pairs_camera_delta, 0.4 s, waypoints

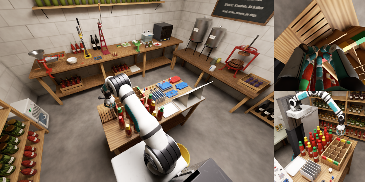R -269 161 1045, 0 70 71, 89 -33 32, 21, tips 0 -19 146, 17 -6 147, 11 15 146, -11 15 146, -17 -5 147. Base. Camera 1010, 0 -70 -72

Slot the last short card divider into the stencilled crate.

position x=+1 y=+27 z=+31 rotation rx=+0.3 ry=+0.0 rz=+0.7 grip=+1 index index_x=-1 index_y=+0 index_z=+0 middle middle_x=+0 middle_y=+0 middle_z=+0 ring ring_x=+0 ring_y=+0 ring_z=+0 little little_x=+1 little_y=+0 little_z=+0 | base forward=+0 left=+0 turn_left=+0.0
